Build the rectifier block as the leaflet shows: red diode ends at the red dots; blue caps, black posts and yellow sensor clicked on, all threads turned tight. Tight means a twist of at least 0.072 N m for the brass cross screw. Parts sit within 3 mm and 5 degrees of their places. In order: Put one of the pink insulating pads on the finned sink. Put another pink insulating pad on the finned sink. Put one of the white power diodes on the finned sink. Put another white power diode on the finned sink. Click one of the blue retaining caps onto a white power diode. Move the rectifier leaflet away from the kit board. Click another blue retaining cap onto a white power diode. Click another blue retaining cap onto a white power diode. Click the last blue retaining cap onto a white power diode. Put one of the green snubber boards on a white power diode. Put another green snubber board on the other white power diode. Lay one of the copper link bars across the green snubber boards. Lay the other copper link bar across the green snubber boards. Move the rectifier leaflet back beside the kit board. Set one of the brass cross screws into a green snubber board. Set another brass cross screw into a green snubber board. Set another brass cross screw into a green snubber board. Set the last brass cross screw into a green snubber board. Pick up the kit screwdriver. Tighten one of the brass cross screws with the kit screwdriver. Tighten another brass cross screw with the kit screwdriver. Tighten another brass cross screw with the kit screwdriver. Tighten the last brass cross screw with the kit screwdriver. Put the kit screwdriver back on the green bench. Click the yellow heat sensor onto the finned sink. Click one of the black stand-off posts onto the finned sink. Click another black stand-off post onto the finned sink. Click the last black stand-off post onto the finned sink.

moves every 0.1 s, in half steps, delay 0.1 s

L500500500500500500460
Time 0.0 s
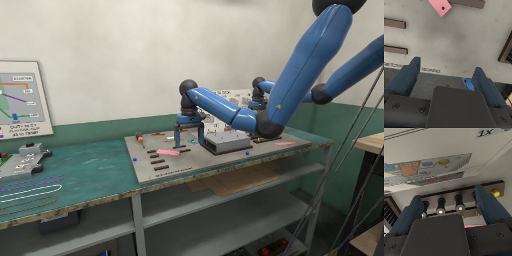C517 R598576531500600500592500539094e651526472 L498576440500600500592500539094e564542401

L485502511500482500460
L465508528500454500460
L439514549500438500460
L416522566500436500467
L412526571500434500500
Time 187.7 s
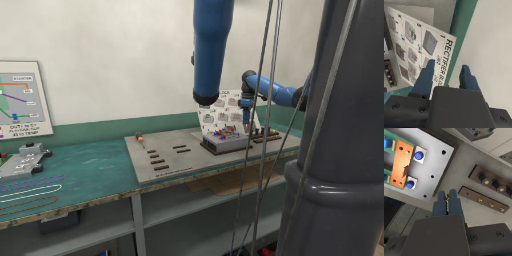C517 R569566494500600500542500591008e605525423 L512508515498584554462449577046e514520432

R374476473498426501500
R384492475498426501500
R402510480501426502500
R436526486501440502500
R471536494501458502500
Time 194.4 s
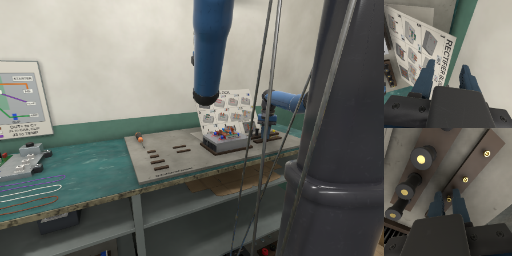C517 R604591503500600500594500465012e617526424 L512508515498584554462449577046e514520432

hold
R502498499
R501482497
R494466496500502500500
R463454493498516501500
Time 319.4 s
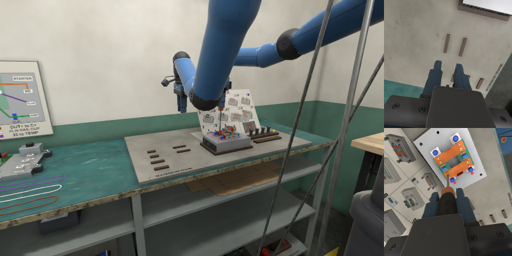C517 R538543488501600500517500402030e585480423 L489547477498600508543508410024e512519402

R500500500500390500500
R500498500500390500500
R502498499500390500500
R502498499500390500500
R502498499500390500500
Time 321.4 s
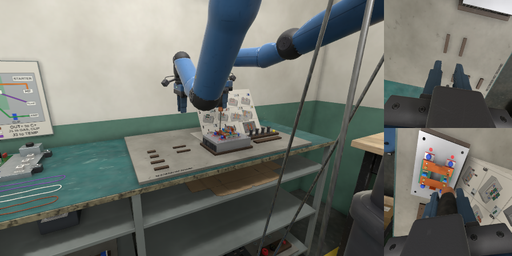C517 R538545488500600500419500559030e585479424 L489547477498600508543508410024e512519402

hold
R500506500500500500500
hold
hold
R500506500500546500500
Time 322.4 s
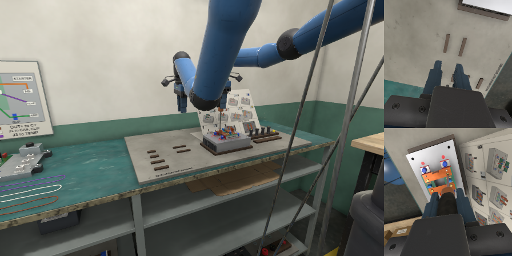C517 R538545488500600500477500597030e585480424 L489547477498600508543508410024e512519402

R500504500500608500500
R500504500500608500500
R500504500500606500500
R500504500500606500500
R500504500500608500500
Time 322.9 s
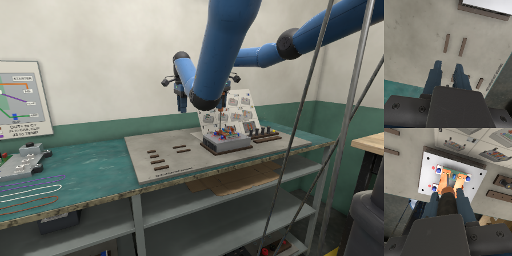C517 R538545488500600500570500572030e585479424 L489547477498600508543508410024e512519402

R502504499500608500500
R502504499500606500500
R500504500500608500500
R500504500500608500500
R500504500500604500500
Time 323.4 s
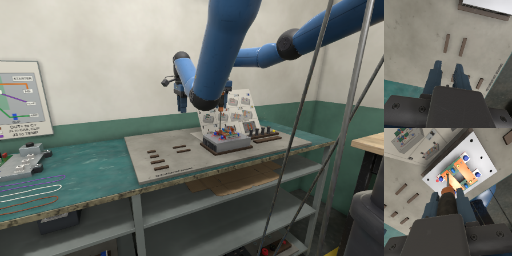C517 R538545488500600500598500480030e585480424 L489547477498600508543508410024e512519402

R500504500500578500500
R500504500500552500500
R500504500500540500500
R500504500500538500500
R500504500500538500500
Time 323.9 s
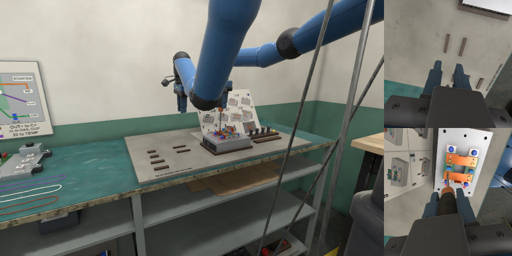C517 R538545488500600500566500425030e585479424 L489547477498600508543508410024e512519402

R500504500500538500500
R500504500500538500500
R500500500500486500500
R500500500500472500500
hold
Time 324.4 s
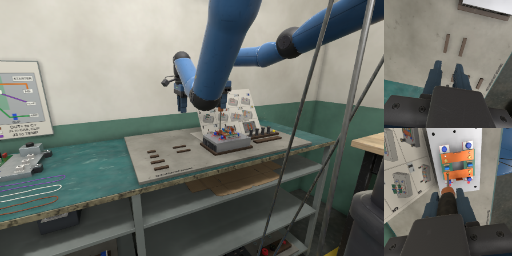C517 R538545488500600500552500414030e585479424 L489547477498600508543508410024e512519402

hold
hold
R500494500501490502500
R501488497501474502500
R501482497501442502500
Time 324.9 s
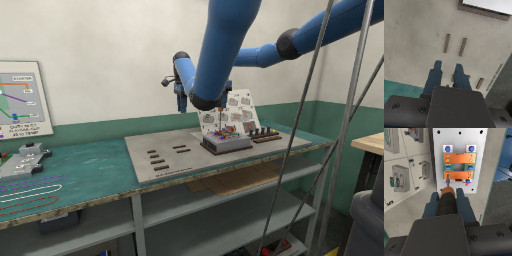C517 R538544488500600500557500418030e585480424 L489547477498600508543508410024e512519402

R501478497500410500500
R503478496500396500500
R503482492500392500500
R507492486501392497500
R508498480502394499500
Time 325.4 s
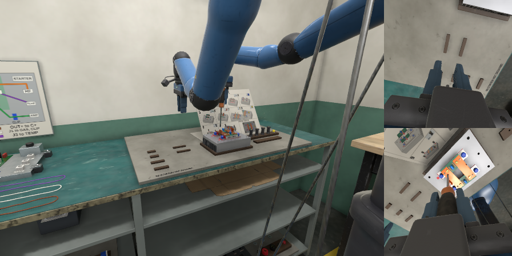C517 R538539486499600500600501495030e586483422 L489547477498600508543508410024e512519402

R510500475500392500500
R511500473499392498500
R510498471499392498500
R512498470500392500500
R512500470500392500500
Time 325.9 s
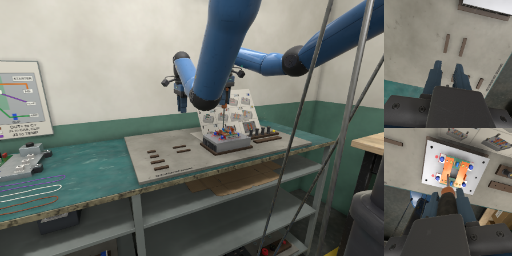C517 R541539479500600500556500583030e588493417 L489547477498600508543508410024e512519402

R511500473499392498500
R510500475499394498500
R508500479500392500500
R506500484500392500500
R505500491500392500500
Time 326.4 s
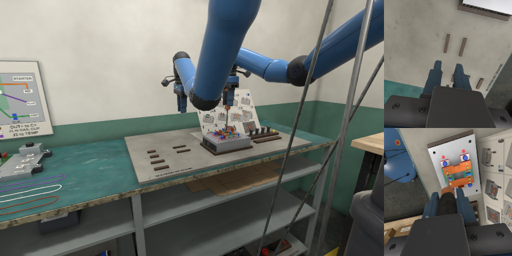C517 R543539473500600500457500590030e591501412 L489547477498600508543508410024e512519402

R502504495500392500500
R501508497500400500500
R500506500500438500500
hold
hold
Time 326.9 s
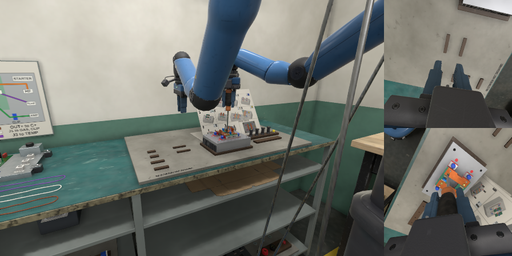C517 R544541472500600500406500533030e591502411 L489547477498600508543508410024e512519402

hold
R502504504502498499500
R502510508
R503514505500498500500
R501516502501506502500
R500512500501546502500
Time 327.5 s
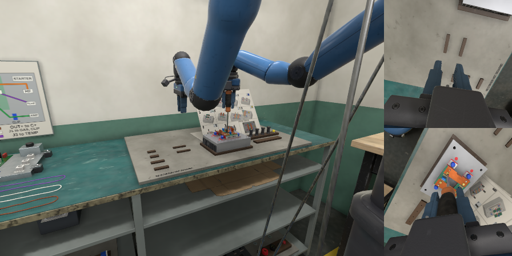C517 R544543473501600500405500532030e592502412 L489547477498600508543508410024e512519402

R501504502500590500500
R500504500500608500500
R500502500502610499500
R500502500502612499500
R500502500500612500500
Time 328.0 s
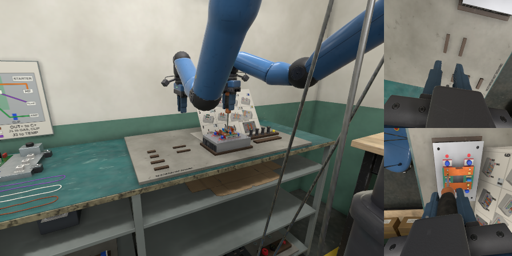C517 R544544473500600500454500589030e592503411 L489547477498600508543508410024e512519402

R500502500500610500500
R502502499500610500500
R502502499500610500500
R500502500500612500500
R500502500500610500500
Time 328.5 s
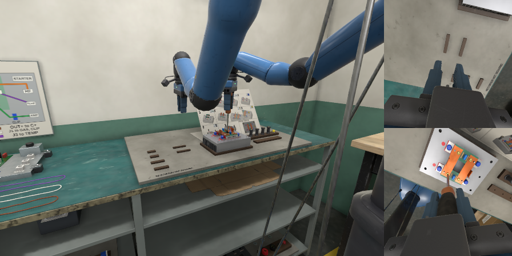C517 R544544473500600500555500583030e592503411 L489547477498600508543508410024e512519402

R500502500500610500500
R500504500500610500500
R500504500500612500500
R499504498500612500500
R499504498500610500500
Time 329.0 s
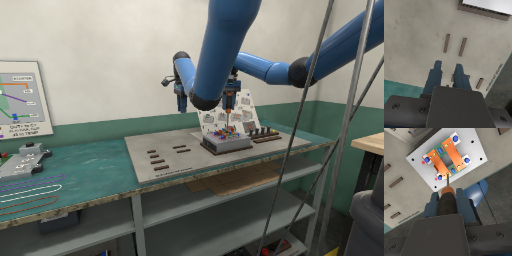C517 R544544473500600500600500492030e592502412 L489547477498600508543508410024e512519402

R499504498501610502500
R500504500501612502500
R500504500499610503500
R498504501498610501500
R498504501500610500500
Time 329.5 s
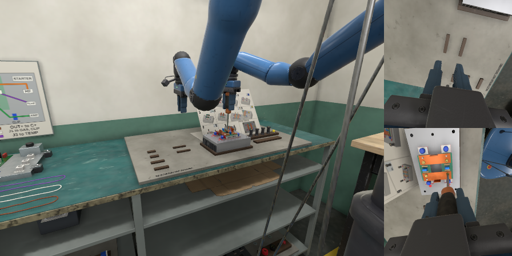C517 R544544473500600500551500414030e592503411 L489547477498600508543508410024e512519402

R497504499500610500500
R498504501501612502500
R500502500501602502500
R500496500501550502500
R498490501500490500500
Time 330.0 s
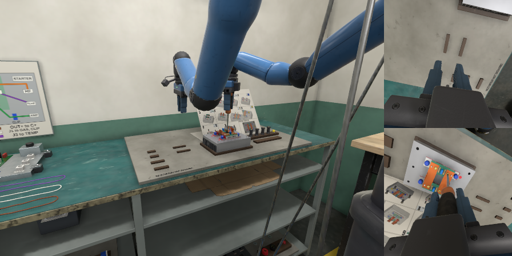C517 R544544473500600500444500417030e592503411 L489547477498600508543508410024e512519402

R498490501500438500500
R499494498500406500500
R501498497500392500500
R501498497500390500500
R499498498500390500500
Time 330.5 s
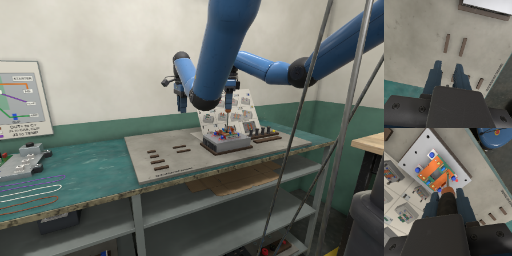C517 R544543473500600500499500400030e592502412 L489547477498600508543508410024e512519402

R500498500500390500500
R500498500500390500500
R502500499500390500500
R502500499500390500500
R502498499500390500500
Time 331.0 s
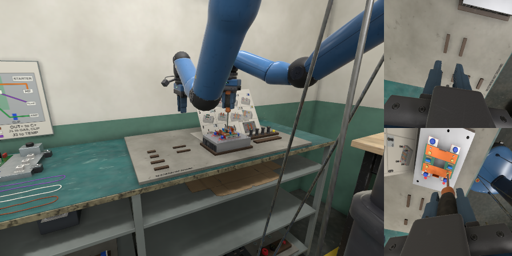C517 R544543473500600500580500440030e592502412 L489547477498600508543508410024e512519402

R500498500500390500500
R500498500500388500500
R500500500500390500500
R500500500500390500500
R500498500500390500500
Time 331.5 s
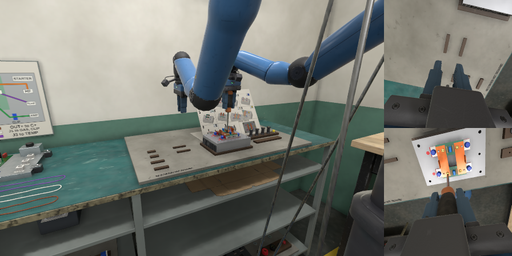C517 R544543473500600500587500550030e592502412 L489547477498600508543508410024e512519402

R500498500500390500500
R502498499500390500500
R502498499500390500500
R499500498502390499500
R499500498502390499500
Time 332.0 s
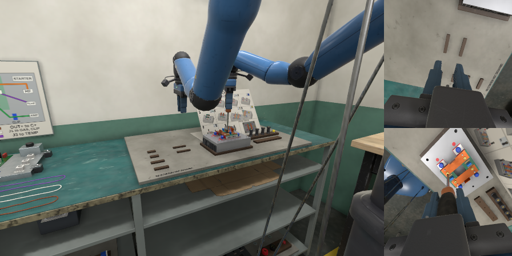C517 R544543473500600500500500600030e592502412 L489547477498600508543508410024e512519402

R500498500500390500500
R500500500500396500500
R500506500500430500500
R500512500500468500500
R500508500500490500500
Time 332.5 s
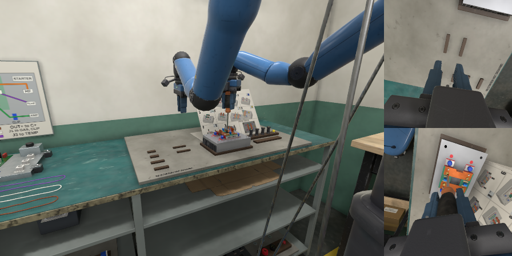C517 R544543473500600500420500560030e592502411 L489547477498600508543508410024e512519402

hold
hold
R500504500500548500500
R500504500500598500500
R500504500502614499500
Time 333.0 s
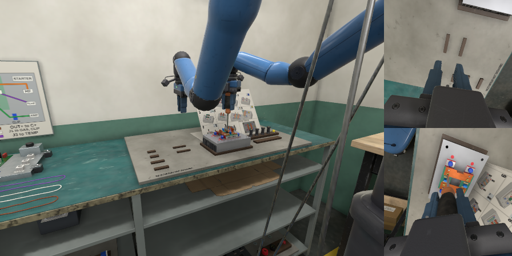C517 R544544473501600500426501567030e592502412 L489547477498600508543508410024e512519402

R502504499502616499500
R502504499501616502500
R502504499501616502500
R500504500500618500500
R500504500500618500500
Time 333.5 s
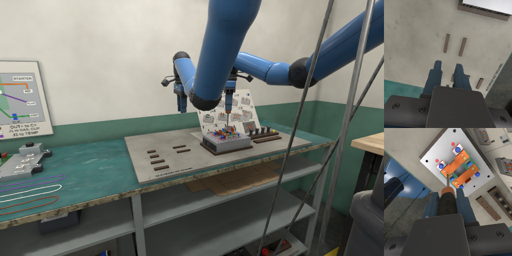C517 R544544473500600500525500597030e592503411 L489547477498600508543508410024e512519402

R500504500500616500500
R500504500500616500500
R500504500500616500500
R500504500500618500500
R499504498501618502500
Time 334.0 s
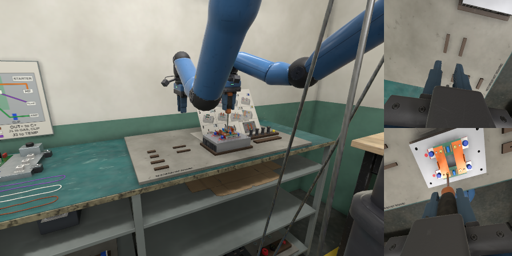C517 R544544473500600500594500533030e592502412 L489547477498600508543508410024e512519402

R499504498501616502500
R500504500499616503500
R500504500498616501500
R497504499500616500500
R497504499500616500500
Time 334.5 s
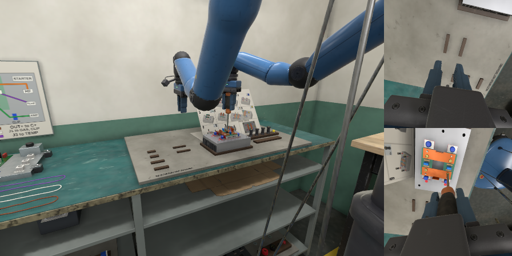C517 R544544473500600500564500423030e592503412 L489547477498600508543508410024e512519402

R500504500501616502500
R500504500501616502500
R500504500501618502500
R498504501501606502500
R498498501
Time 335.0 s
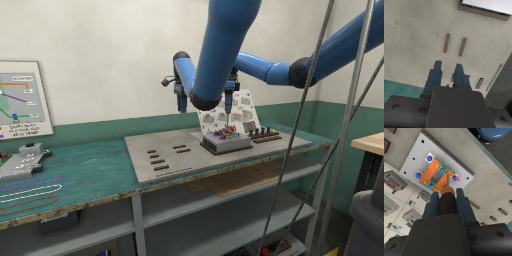C517 R544544473500600500461500408030e592503411 L489547477498600508543508410024e512519402

R498490501500494500500
R498490501500440500500
R499494498501406502500
R501498497500394500500
R501498497500390500500
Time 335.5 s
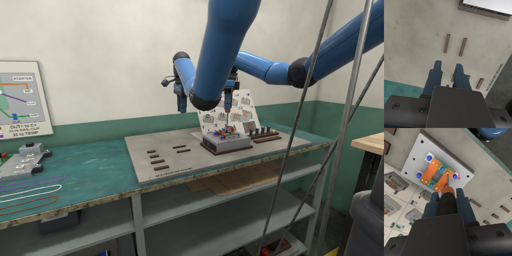C517 R544543473499600500478500403030e592503411 L489547477498600508543508410024e512519402

R501498497500390500500
R502500499500390500500
R500500500500390500500
R500498500500390500500
R500498500500390500500
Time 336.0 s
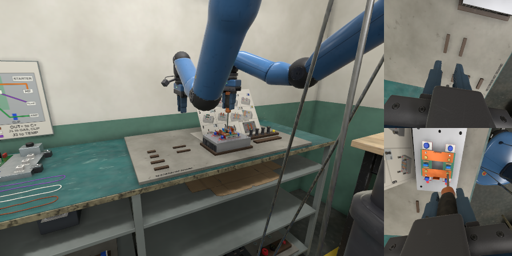C517 R544543473500600500566500425030e592503411 L489547477498600508543508410024e512519402

R500498500500390500500
R502498499500390500500
R502500499500390500500
R500500500502388499500
R500498500502390499500
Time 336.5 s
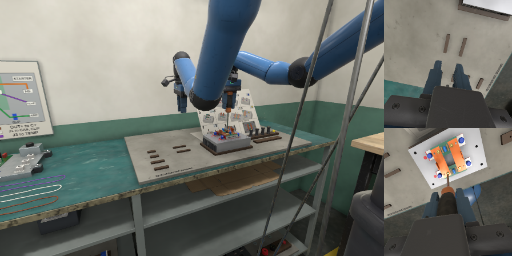C517 R544543473500600499595500530030e592502412 L489547477498600508543508410024e512519402

R500498500500390500500
R500500500500390500500
R500498500500390500500
R502498499500388500500
R500498500500390500500
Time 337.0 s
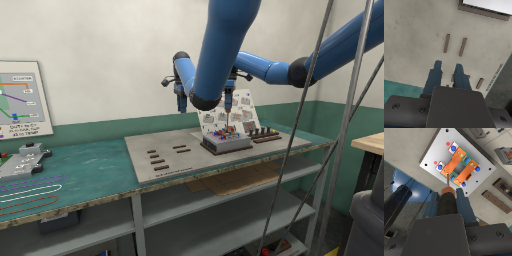C517 R544543473500600500521500598030e592502412 L489547477498600508543508410024e512519402

R499500498502390499500
R499500498502390499500
R500500500500396500500
R500506500500432500500
R500512500
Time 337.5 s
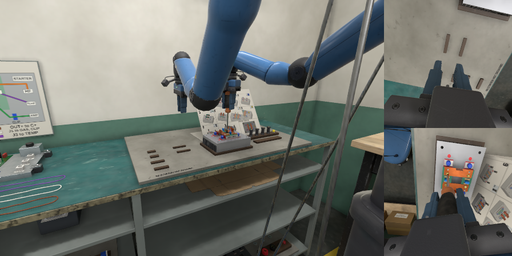C517 R544543473500600500426500567030e592502412 L489547477498600508543508410024e512519402

R502510499500538500500
R502510499500590500500
R502510499498612501500
R500510500498616501500
R499510498498616501500
